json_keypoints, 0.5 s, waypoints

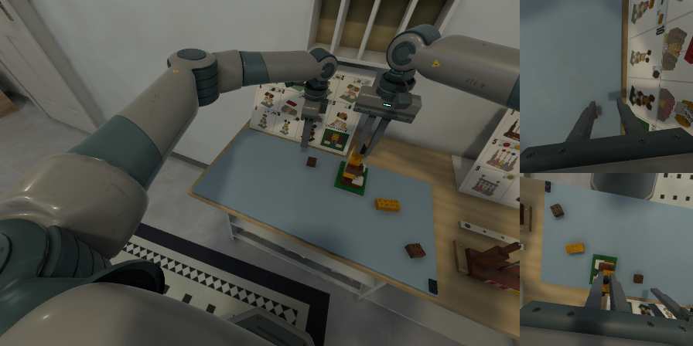R 660 -38 168, -1 0 -100, -2 100 0, 14. L 742 144 77, 0 -1 -100, 99 13 0, 48. Camera 127 34 577, 59 29 -75, 43 -90 0
{"right": {"points": [660.2, -37.3, 288.3, 659.9, -55.0, 168.4, 659.1, -20.7, 168.3]}, "left": {"points": [742.0, 145.5, 197.2, 775.6, 148.8, 77.1, 707.8, 140.1, 77.4]}}

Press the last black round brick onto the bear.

{"right": {"points": [660.5, -38.6, 284.8, 660.0, -49.3, 164.9, 659.6, -29.2, 164.8]}, "left": {"points": [741.9, 144.1, 197.1, 775.5, 147.4, 76.9, 707.7, 138.7, 77.2]}}
